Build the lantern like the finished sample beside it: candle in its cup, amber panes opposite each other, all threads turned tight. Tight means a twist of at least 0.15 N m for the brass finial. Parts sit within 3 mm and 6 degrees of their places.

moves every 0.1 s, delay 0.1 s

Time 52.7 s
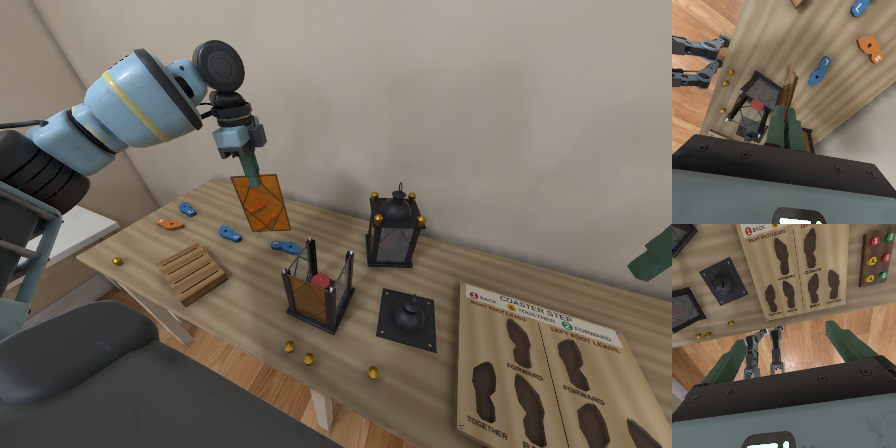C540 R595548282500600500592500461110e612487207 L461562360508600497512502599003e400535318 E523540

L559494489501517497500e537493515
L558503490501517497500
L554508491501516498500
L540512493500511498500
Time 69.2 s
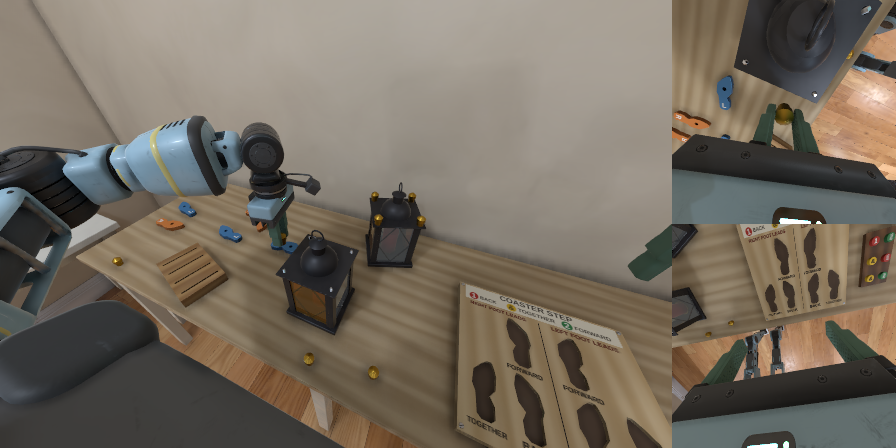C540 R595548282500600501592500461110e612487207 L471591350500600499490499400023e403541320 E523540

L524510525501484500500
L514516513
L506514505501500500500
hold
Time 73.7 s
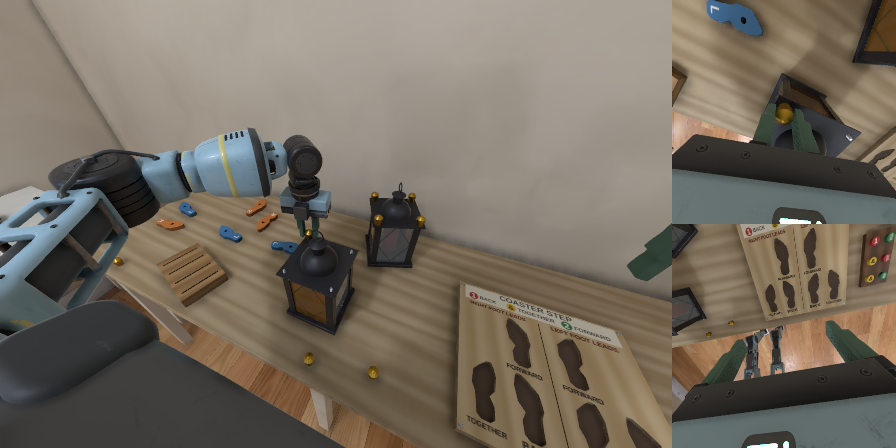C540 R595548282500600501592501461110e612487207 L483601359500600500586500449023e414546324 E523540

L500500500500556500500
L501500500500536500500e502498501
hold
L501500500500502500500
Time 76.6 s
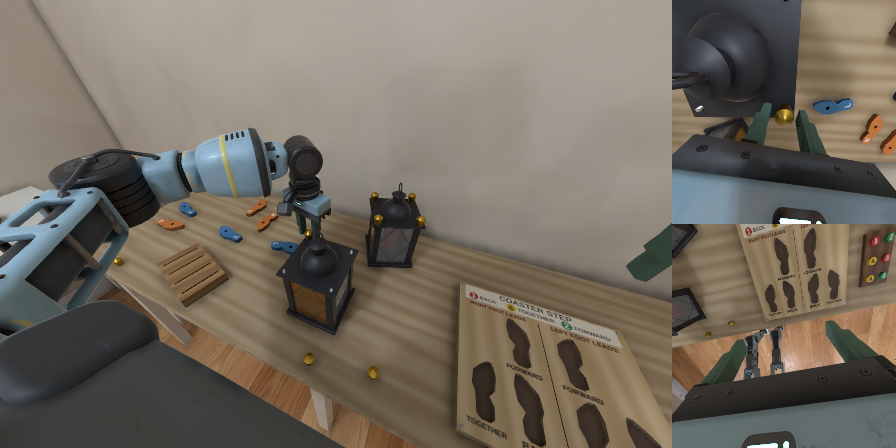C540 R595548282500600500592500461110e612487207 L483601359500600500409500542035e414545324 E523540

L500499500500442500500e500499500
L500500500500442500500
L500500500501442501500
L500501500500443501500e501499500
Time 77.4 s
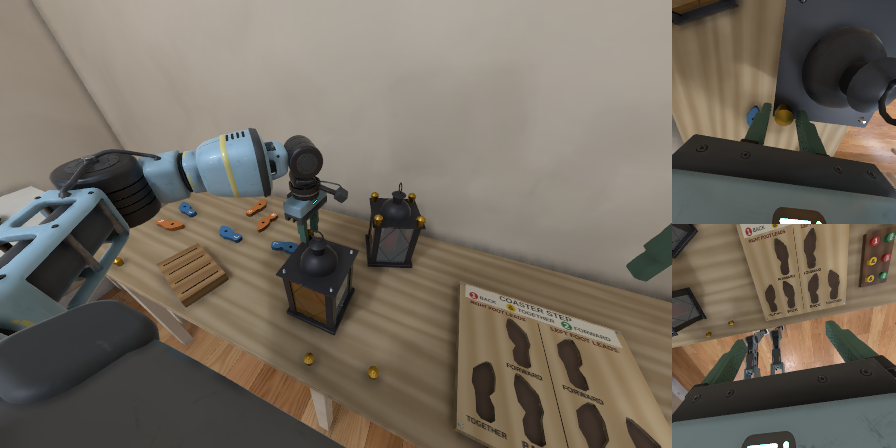C540 R595548282500600501592501461110e612487207 L483601359500600500471500404035e414545324 E523540

L500500500500453500500
L500500500500475500500
L500500500500493500464
hold
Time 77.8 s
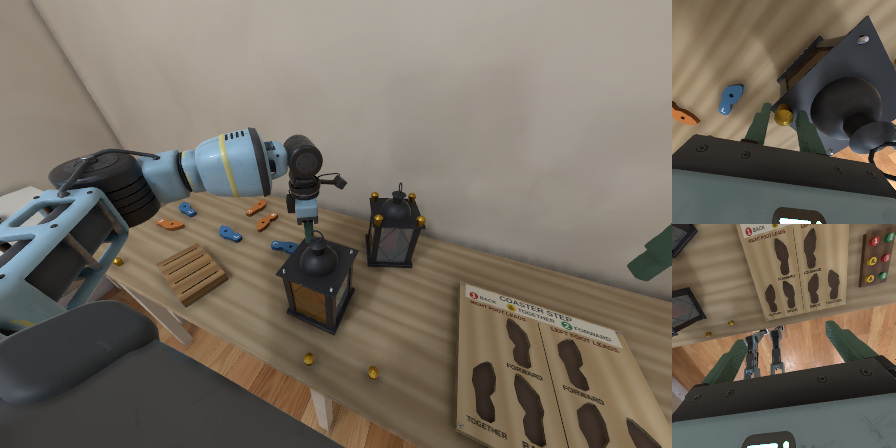C540 R595548282500600501592501461110e612487207 L483601359500600500514500401024e414545324 E523540

hold
hold
L500500500500511500500
L500500500500533500500e500497500
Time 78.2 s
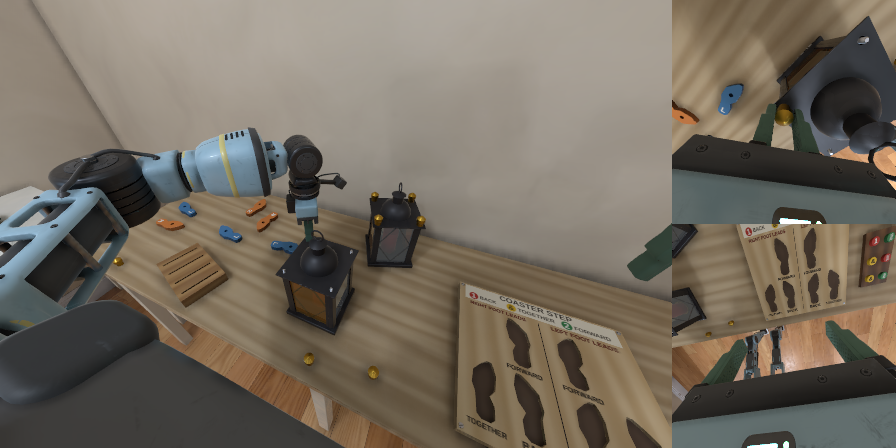C540 R595548282500600501592501461110e612487207 L483601359500600500501500400023e414546324 E523540

L500500500500551500500
L500500500500557500500
L500500500500557500500
L500500500499557500500e500498500
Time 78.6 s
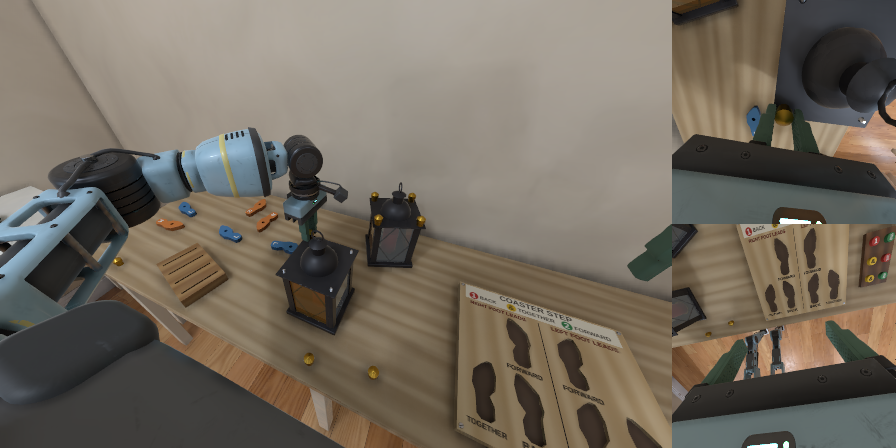C540 R595548282500600501592501461110e612487207 L483601359500600500435500424023e414546324 E523540

L500500501499557500500
L500500501499557500500
L500500501499557500500e501500500
L500500501499558500500
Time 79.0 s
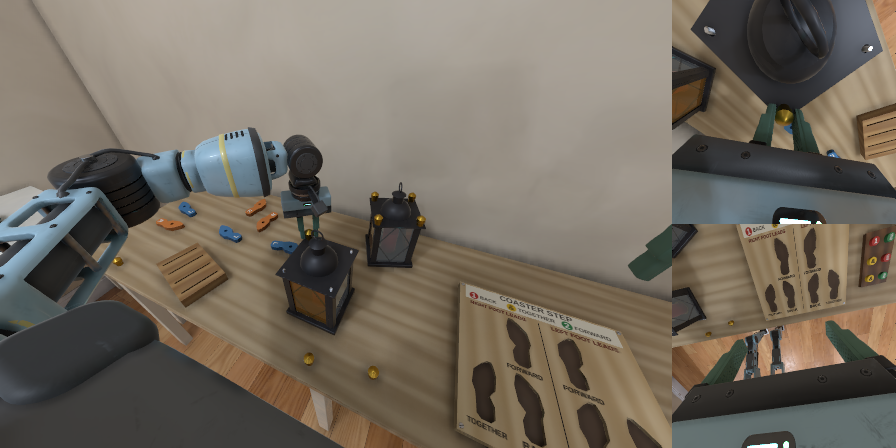C540 R595548282500600501592501461110e612487207 L483601359500600500400500499023e414545324 E523540

L500500501499558500500
L500500501500557500500e500499500
L501500501500557500500
L501500501499558499500
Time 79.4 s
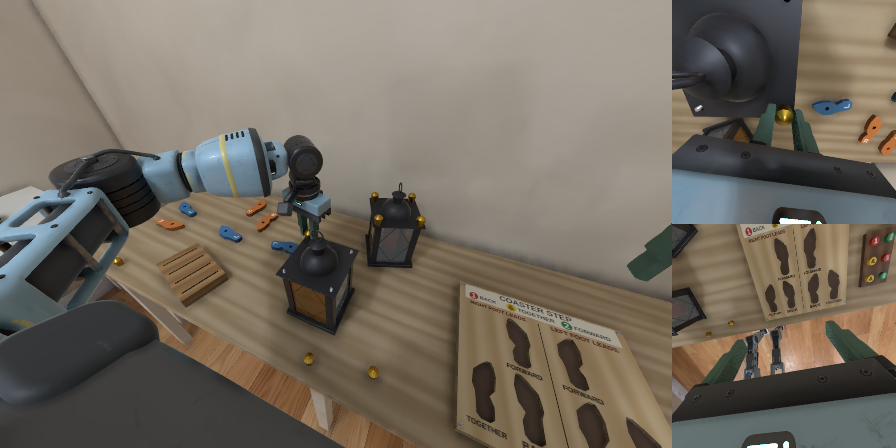C540 R595548282500600501592501461110e612487207 L483601359500600500433499574023e414545324 E523540

L501500500499558499500e500499500
L501500500499557500500
L501500500499557500500
L501500500499558499500
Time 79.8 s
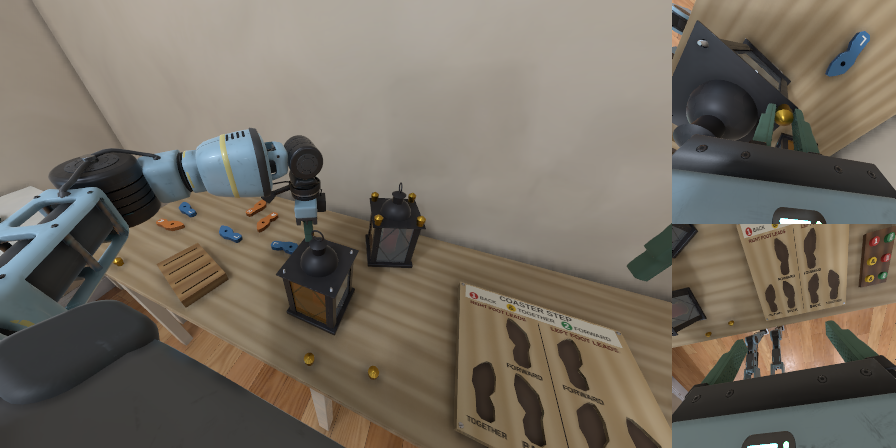C540 R595548282500600501592501461110e613487207 L483601359499600500512500599023e414546324 E523540

L501500500499558499500e500499500
L501500500499558500500
L501500500499557500500
L501500500499557500500e500499500
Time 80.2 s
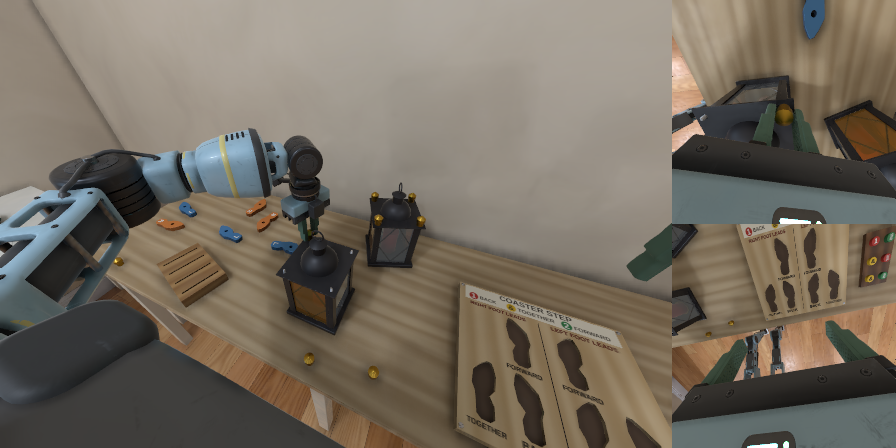C540 R595548282500600501592501461110e613487207 L483601359500600501588500547023e414546324 E523540

L500500500499558500500
L500500500499558500500
L500500500499557500500e500500500
L500500500499557500500
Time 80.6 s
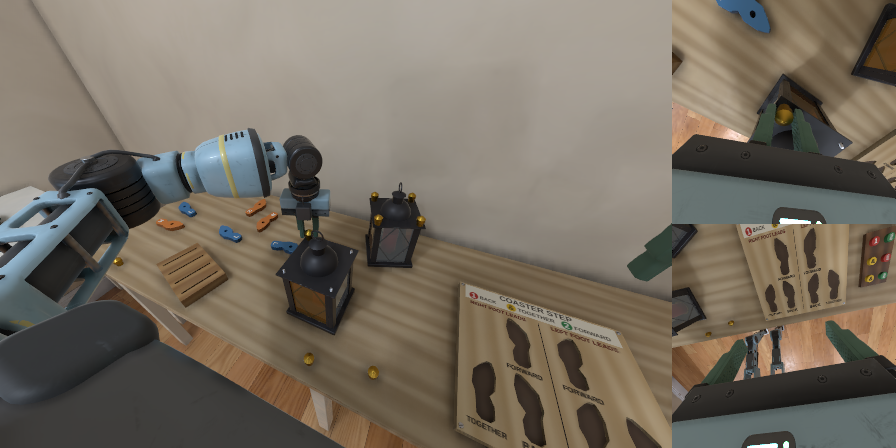C540 R595548282500600501592501461110e612487207 L483601359500600500597500475023e414546324 E523540

L500500500499557500500
L500500500499552500500e501499500
L500500500500532500500
hold
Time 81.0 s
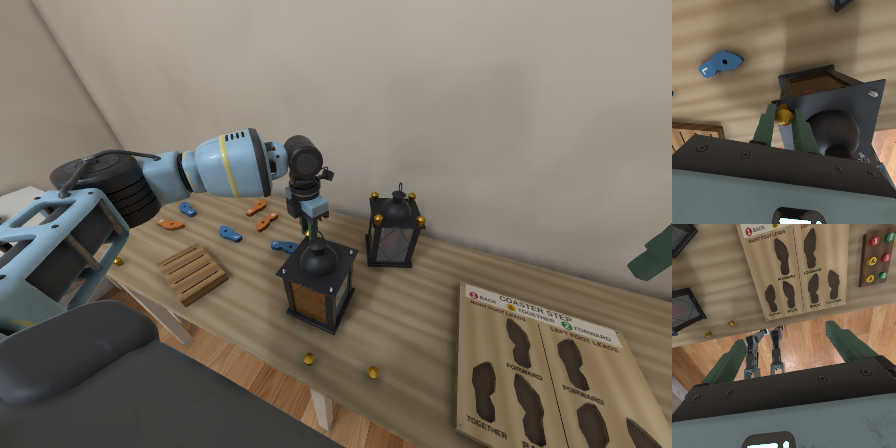C540 R595548282500600501592501461110e612487207 L483601359500600500558500419023e414546324 E523540

L500500500500502500500
hold
hold
L500500500500500500512
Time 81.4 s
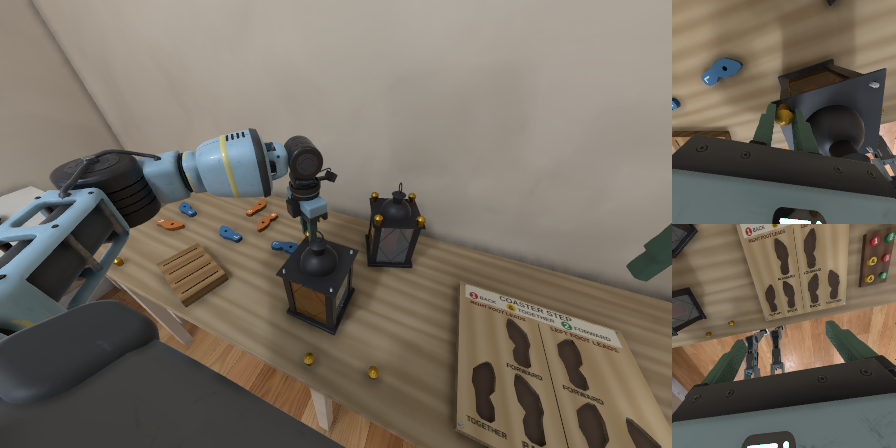C540 R595548282500600501592501461110e612487207 L483601359500600500557500418023e414546324 E523540

hold
hold
hold
L500500500500494500500
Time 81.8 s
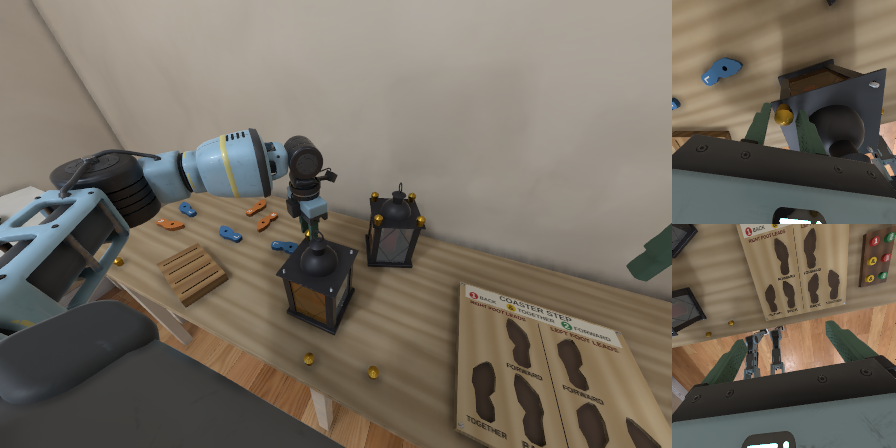C540 R595548282500600501592501461110e612487207 L483601359500600500558500418035e414546324 E523540

L500500500500474500500
L500500500500454500500
L500500500500444500500e500498500
L500500500500442500500
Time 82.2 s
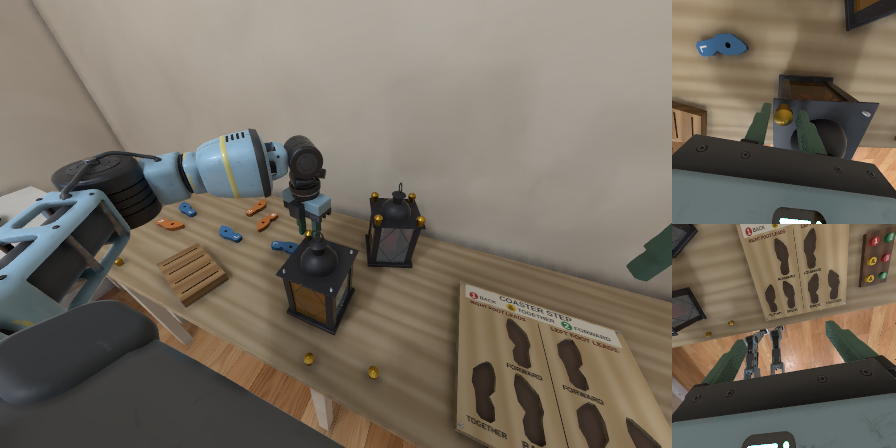C540 R595548282500600501592501461110e612487207 L483601359500600500592500462035e414546324 E523540

L500500500501443500500
L500501500501443501500e500500500
L500500500500442501500
L500499500500442500500
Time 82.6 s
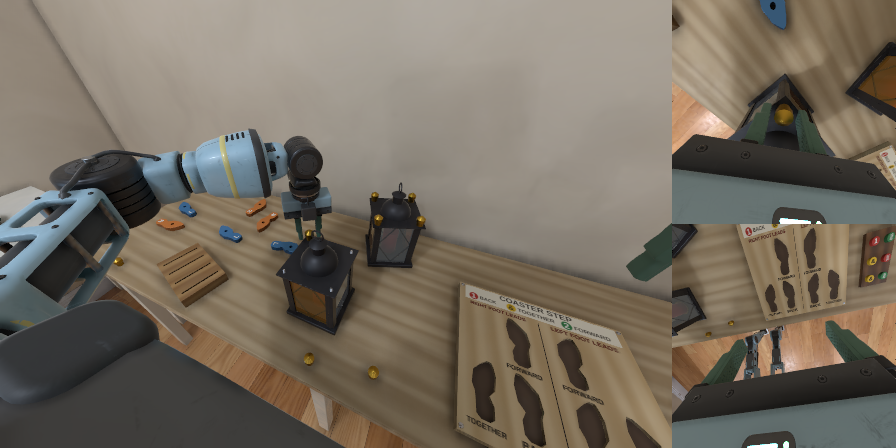C540 R595548282500600500592501461110e612487207 L483601359500600500590500544035e414546324 E523540

L500500500500443500500e500498500
L500500500500443500500
L500500500501443500500
L500500500501442501500e500499500
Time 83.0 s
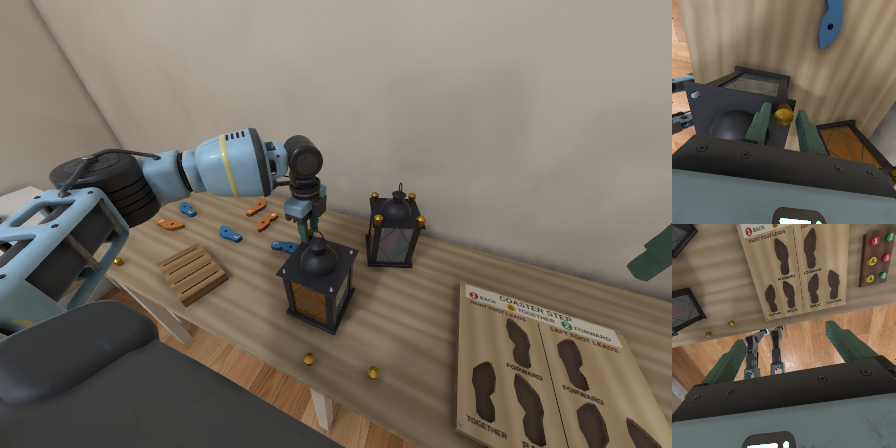C540 R595548282500600501592501461110e612487207 L483601359500600500515500599035e414546324 E523540

L500500500500442500500
L500500500500443500500
L499500500500443500500e500499500
L500500500500443500500
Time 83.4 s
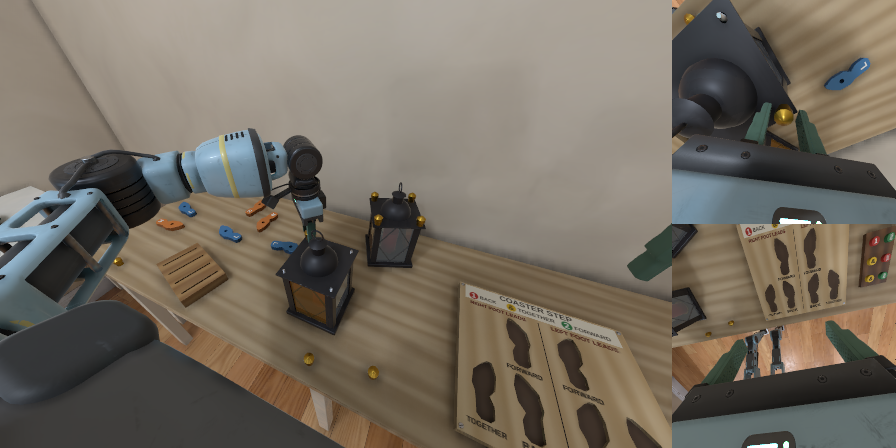C540 R595548282500600501592501461110e612487207 L483601359500600500444500583035e414546324 E523540

L500500500500443500500
L500501500500443501500e501499500
L500500500501443501500
L501499500501442500500
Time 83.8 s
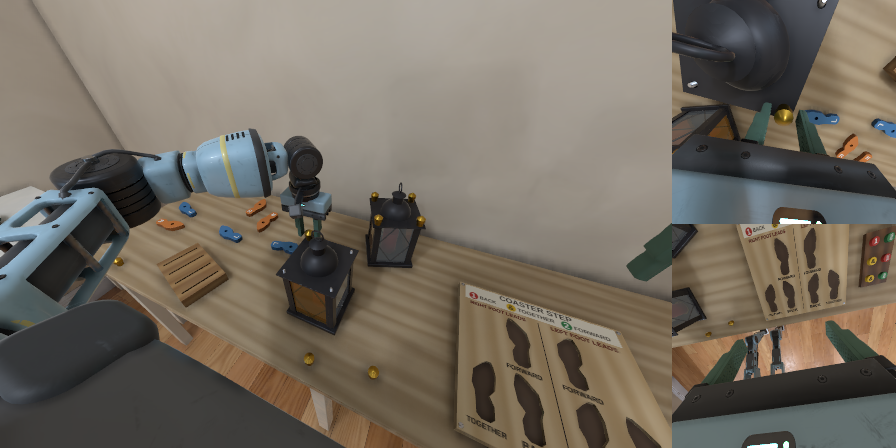C540 R595548282500600501592501461110e612487207 L483601359500600500401500513035e414546324 E523540

L500500500500442500500e499500500
L500500500500443500500
L500500500501443500500
L500500500501443500500e500498500
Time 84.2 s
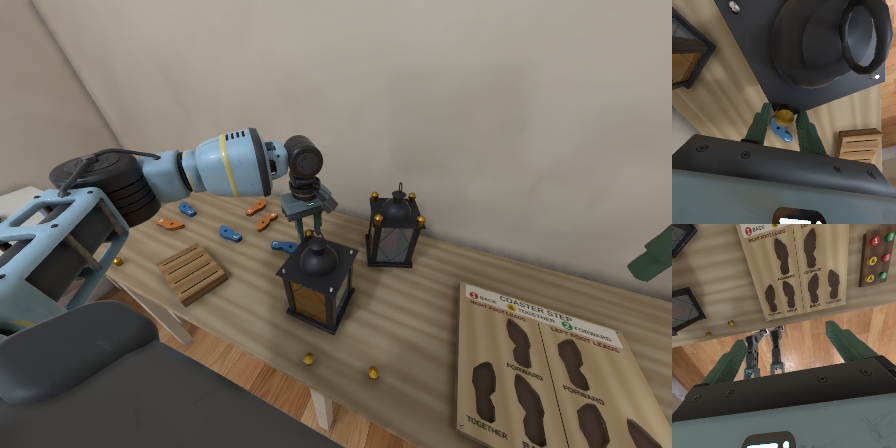C540 R595548282500600501592501461110e612487207 L483601359500600500425500434035e414546324 E523540

L500500500500443500500
L500500500500442500500
L500500500500444500500e500499500
L500500500500462500500
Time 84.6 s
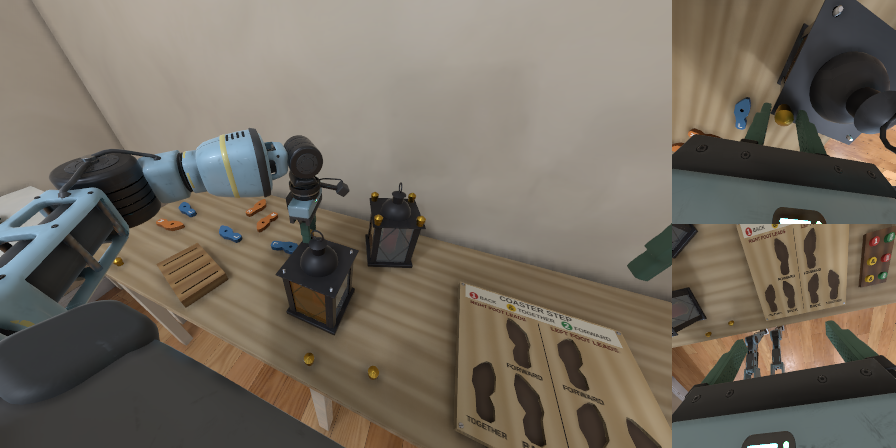C540 R595548282500600501592501461110e612487207 L483601359500600500507500400035e414545324 E523540

L500500500501484500464
hold
L500500500500500500500
hold
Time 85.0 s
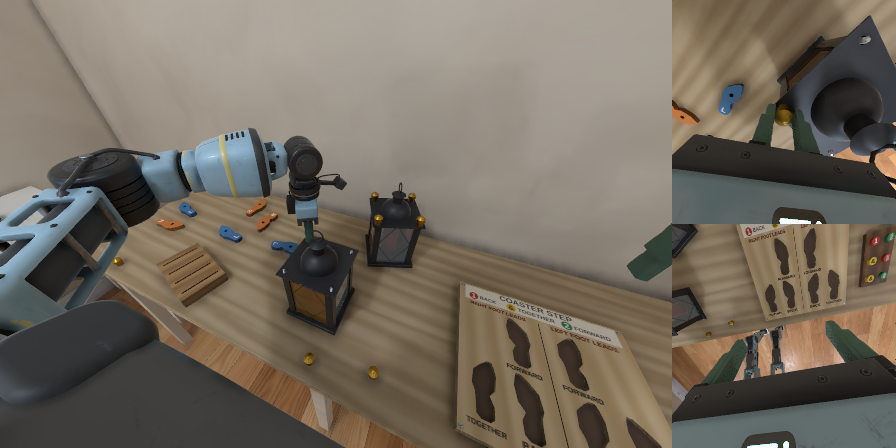C540 R595548282500600501592501461110e612487207 L483601359500600500514500401023e414545324 E523540

L500499500500502500500
L500500500499519500500
L500500500499542500500
L500500500499554500500e501499500
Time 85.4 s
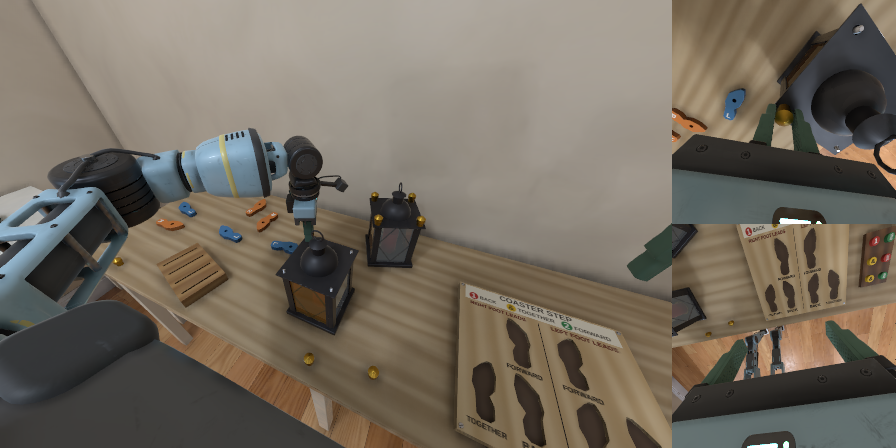C540 R595548282500600501592501461110e612487207 L483601359500600500484501401023e414546324 E523540

L500500500499557500500
L500500500499558500500
L500500500499558500500e501500501
L500500500499557500500
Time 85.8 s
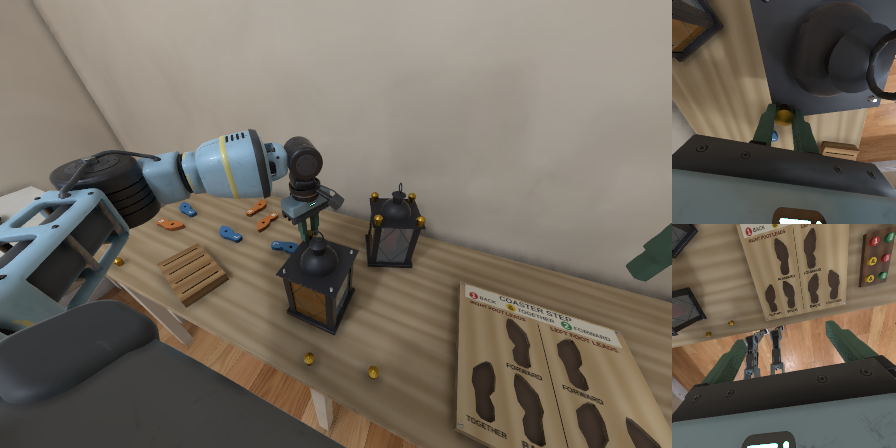C540 R595548282500600500592500461110e612487207 L483601359500600501410501456023e414545324 E523540

L500500500499557500500
L500500500499558500500e501499500
L500500501499557500500
L500500501500557500500
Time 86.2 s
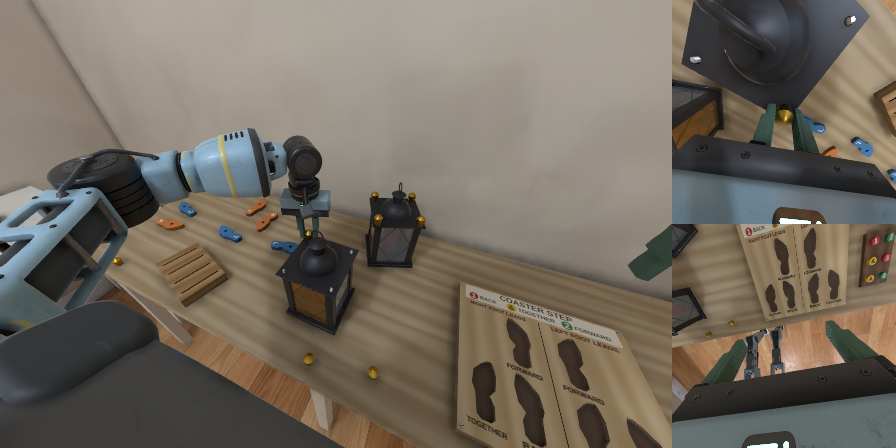C540 R595548282500600501592501461110e612487207 L483601359500600500404500528023e414546324 E523540

L500500501500558500500e500499500
L500500500500558500500
L500500500500557500500
L501500500499557500500e501499500
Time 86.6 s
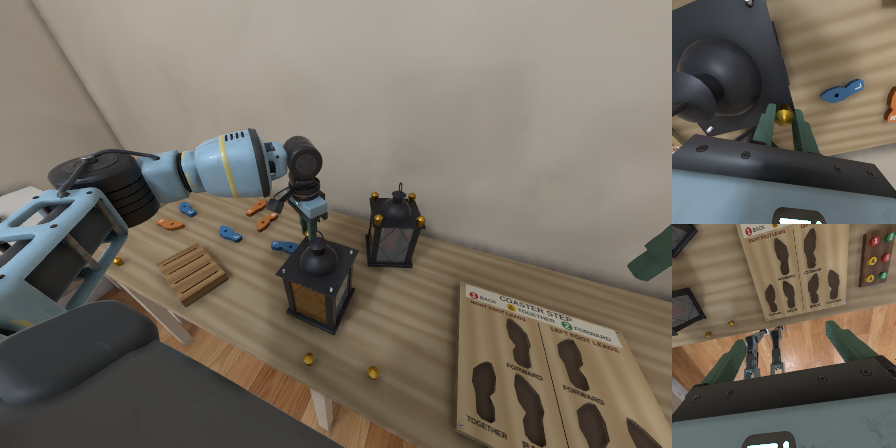C540 R595548282500600501592501461110e612487207 L483601359500600500468500595023e414546324 E523540

L501500500499558500500
L501500500499558500500
L500500500499557500500
L500500500499557500500e500498500
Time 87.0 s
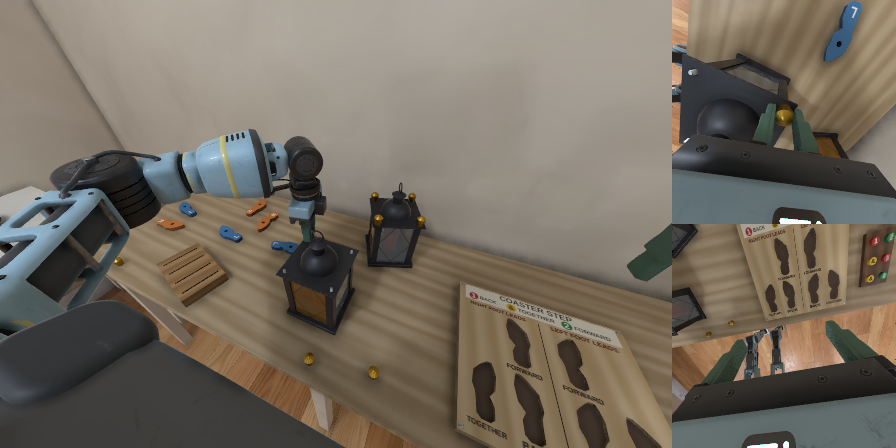C540 R595548282500600501592501461110e613487207 L483602359500600501541499591023e414546324 E523540

L500500500499557500500
L501500500499558500500
L501500500499558500500e501499500
L500500500499557500500
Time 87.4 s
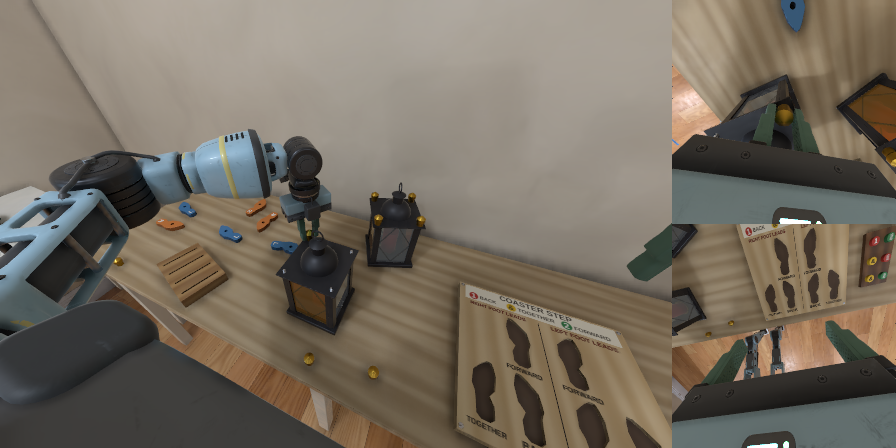C540 R595548282500600501592501461110e613487207 L483602359500600501596499529023e414546324 E523540

L500500500499557500500
L500500500499558500500
L500500500499558500500e502498501
L500500500500557500500
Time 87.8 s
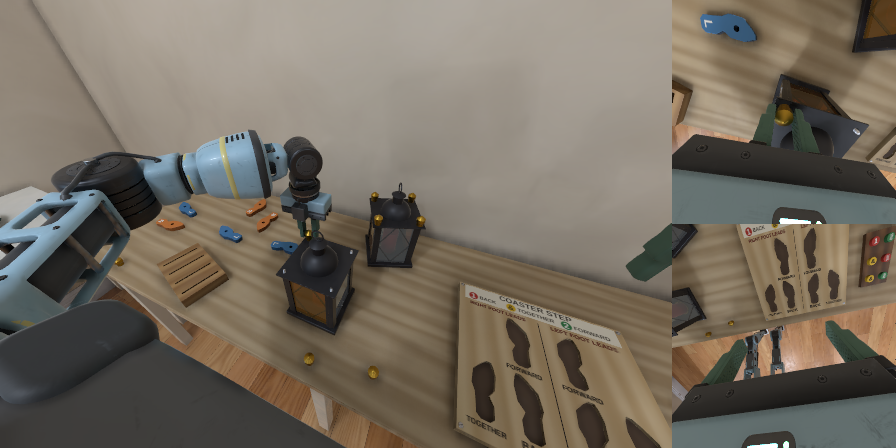C540 R595549282500600500592500461110e613487207 L483602359500600500585500447023e414546324 E523540

L500500500500544500500
L500500500500522500500
L500499500500506500512
L500499500500501500500
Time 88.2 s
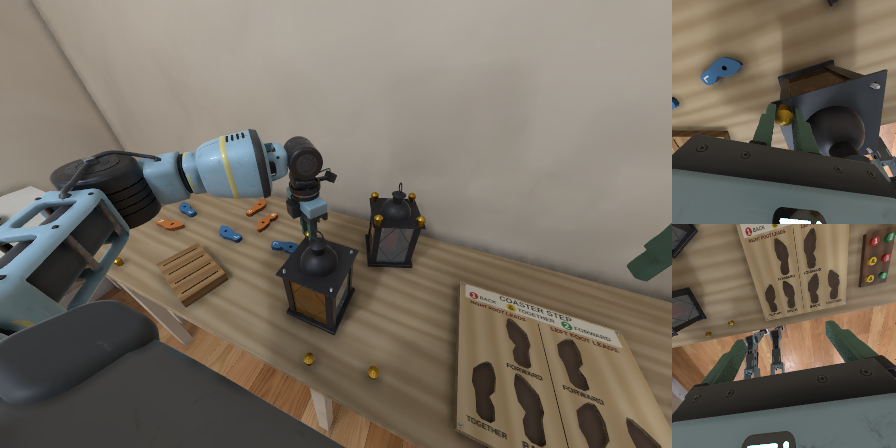C540 R595548282500600501592501461110e612487207 L483602359500600500557500418033e414546324 E523540

L500500500
hold
L500500500500487500500
L500500500500464500500e500498500
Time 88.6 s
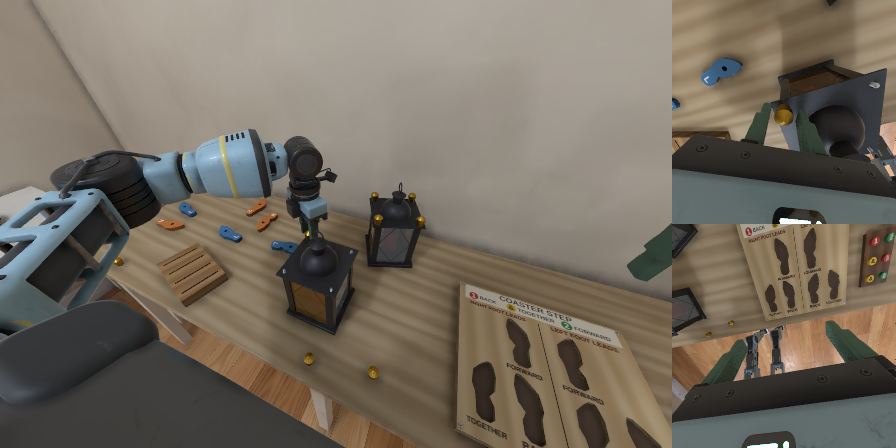C540 R595548282500600501592501461110e612487207 L483601359500600500568500427035e414546324 E523540

L500500500500448500500
L500500500500442500500
L500500500500441500500e500499500
L500500500500442501500
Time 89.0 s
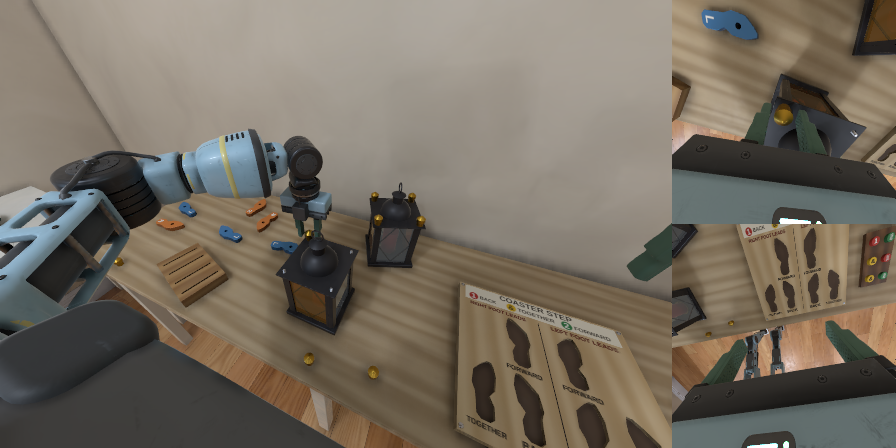C540 R595548282500600501592501461110e612487207 L483602359500600500600500492035e414546324 E523540

L500500500500442501500
L500501500501442500500e500499500
L500500500501442500500
L500499500500442500500
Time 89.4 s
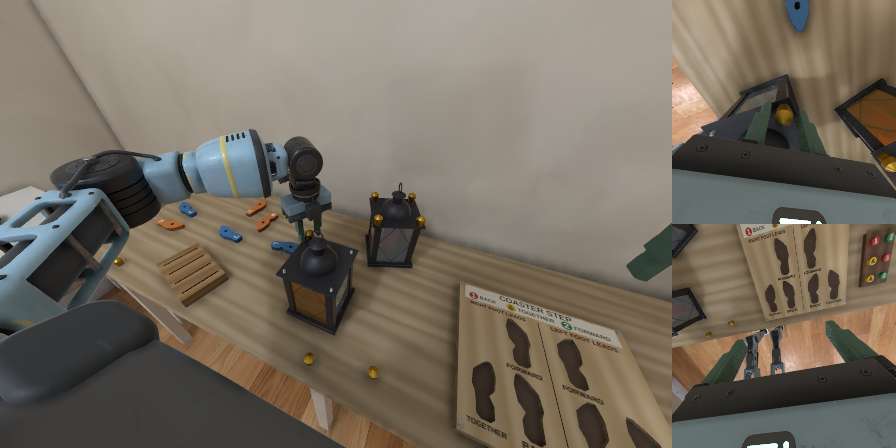C540 R595549282500600501592501461110e612487207 L483602359500600500563500578035e414546324 E523540

L500500500500442500500e501500501
L500500500500442501500
L500500500500455501500
L500499500500477500500
